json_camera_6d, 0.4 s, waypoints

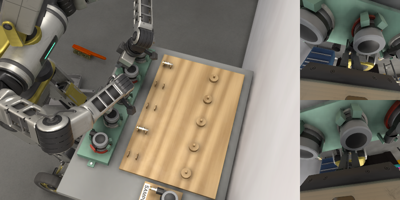R -185 23 1297, -47 33 82, -31 81 -50, 10. L -120 -143 1401, -47 32 82, -32 81 -50, 10. Base. Camera 1174, 0 -53 -85
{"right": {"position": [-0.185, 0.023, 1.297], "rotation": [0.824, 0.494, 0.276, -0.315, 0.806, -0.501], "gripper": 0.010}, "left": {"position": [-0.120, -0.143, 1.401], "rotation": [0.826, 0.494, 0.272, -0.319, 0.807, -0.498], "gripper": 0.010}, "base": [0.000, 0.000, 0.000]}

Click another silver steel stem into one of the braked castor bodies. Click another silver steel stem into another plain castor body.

{"right": {"position": [-0.171, 0.028, 1.294], "rotation": [0.841, 0.482, 0.247, -0.316, 0.807, -0.499], "gripper": 0.000}, "left": {"position": [-0.105, -0.139, 1.399], "rotation": [0.842, 0.480, 0.246, -0.315, 0.809, -0.497], "gripper": 0.000}, "base": [0.000, 0.000, 0.000]}
